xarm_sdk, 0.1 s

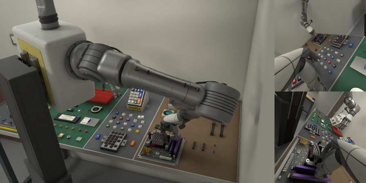R 388 -263 64, 0 1 -100, -17 98 1, 6, tips 17 35 122, 18 67 123, 7 48 73, -11 45 65. L 379 192 133, 0 0 -100, -14 99 0, 104, tips 9 10 133, 25 -112 135, 7 -113 135, -11 -113 131. Base. Camera -306 -903 880, 54 67 -51, 75 -66 -7
right.set_servo_cartesian([387.7, -262.9, 63.8, 179.3, 0.4, -170.1])
right.set_gripper_position(49)
right.move_thumb(17.2, 35.2, 121.8)
right.move_index(18.4, 67.3, 123.4)
right.move_middle(7.1, 47.5, 72.5)
right.move_ring(-10.8, 44.9, 64.7)
left.set_servo_cartesian([378.7, 192.0, 133.0, -179.8, 0.2, -172.0])
left.set_gripper_position(850)
left.move_thumb(8.8, 9.9, 133.1)
left.move_index(24.9, -112.5, 134.8)
left.move_middle(6.5, -112.6, 135.3)
left.move_ring(-11.3, -113.2, 131.3)
base.move(0.0, 0.0, 0.0)

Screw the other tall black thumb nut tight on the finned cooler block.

right.set_servo_cartesian([386.0, -259.6, 65.9, 179.0, -0.1, -139.2])
right.set_gripper_position(42)
right.move_thumb(17.2, 35.2, 122.3)
right.move_index(18.7, 66.0, 123.0)
right.move_middle(7.1, 47.7, 72.7)
right.move_ring(-10.8, 45.0, 64.9)
left.set_servo_cartesian([378.5, 191.7, 133.0, -179.8, 0.2, -172.0])
base.move(0.1, 0.0, 0.0)
